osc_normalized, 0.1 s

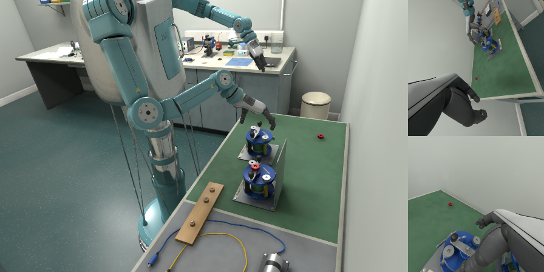R 447 -112 142, 9 26 -96, 96 -29 1, 96, tips 15 -12 123, 24 106 124, 7 106 125. L 459 297 210, 31 14 -94, -42 91 0, 11, tips 16 -28 124, 16 -65 125, 6 -43 74. Base. Camera 458 -999 656, -20 82 -53, 98 18 -9

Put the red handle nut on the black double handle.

[0.000, 0.000, 0.000, 0.000, 0.000, 0.000, -1.00, 0.000, 0.000, 0.000, 0.000, 0.000, 0.000, 0.000, 0.000, 0.000, 0.000, 0.000, 0.000, 0.000, 0.000, 0.000, 0.77, 0.000, 0.000, 0.000, 0.000, 0.000, 0.000, 0.000, 0.000, 0.000, 0.014, 0.022, 0.024]
